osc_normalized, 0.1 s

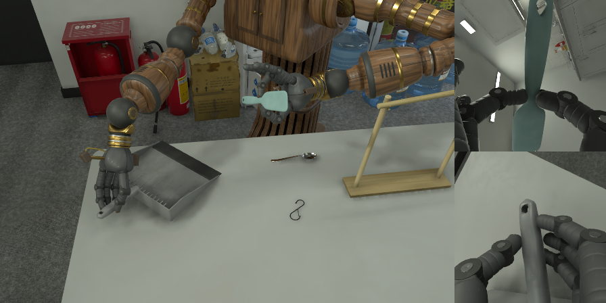R 847 61 806, 60 36 -72, 1 -90 -45, 23, tips 0 -18 145, 23 16 146, 0 23 146, -23 16 146. L 527 269 1042, 92 -37 14, 31 44 -84, 7, tips 0 15 129, 23 -78 145, 0 -10 131, -23 -78 145. Camera 1145 686 1584, -56 -46 -69, -63 78 -1

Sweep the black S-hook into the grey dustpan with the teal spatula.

[0.000, 0.000, 0.000, 0.000, 0.000, 0.000, 0.88, 0.000, 0.000, 0.000, 0.000, 0.000, 0.000, 0.000, 0.000, 0.000, 0.000, 0.000, 0.000, -0.027, 0.064, -0.060, -0.091, 0.013, 0.065, 1.00, 0.000, 0.000, 0.000, 0.000, 0.000, 0.000, 0.000, 0.000, 0.000, 0.000, 0.000, 0.000]
